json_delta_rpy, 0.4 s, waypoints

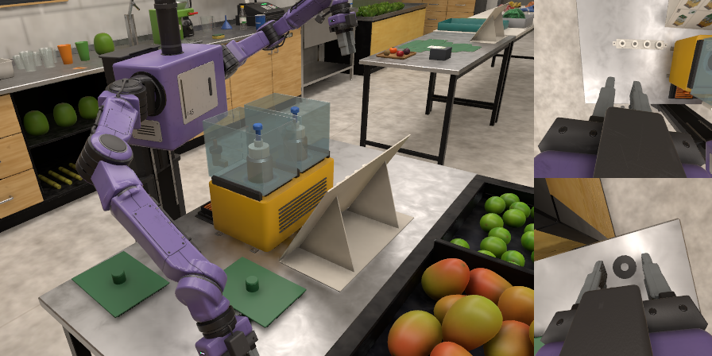R 591 -635 32, 46 -17 -87, -35 -94 0, 54. L 475 428 427, 27 -12 -96, -40 -92 0, 26. Base. Camera 865 -1083 718, -39 81 -45, 91 41 -4

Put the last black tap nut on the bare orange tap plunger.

{"right": {"position": {"x": -0.7, "y": -0.5, "z": -17.8}, "rotation": {"roll": -0.1, "pitch": -0.1, "yaw": -0.1}}, "left": {"position": {"x": 0.0, "y": 0.2, "z": -0.2}, "rotation": {"roll": -0.1, "pitch": 0.0, "yaw": 0.0}}, "base": {"forward": 0.2, "left": 0.0, "turn_left": 0.0}}
